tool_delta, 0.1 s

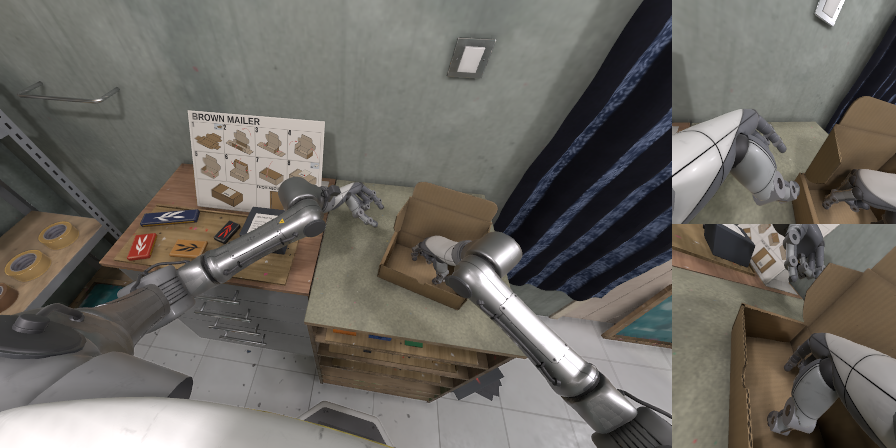R 246 655 386, -1 100 0, -46 0 89, 43, tips 12 12 134, 16 95 135, 7 47 80, -11 43 71. L 111 548 497, 76 60 -24, -31 0 -95, 30, tips 13 -18 134, 17 -83 136, 7 -47 80, -11 -43 71. Base. Head 15 50. Camera 1541, 0 77 64, 100 0 0

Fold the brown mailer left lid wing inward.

R500499515503500501496t501506500i499505500m500500500r500500500 L504497504498500501498t500498500i499502500m500500500r500500499 B500500500
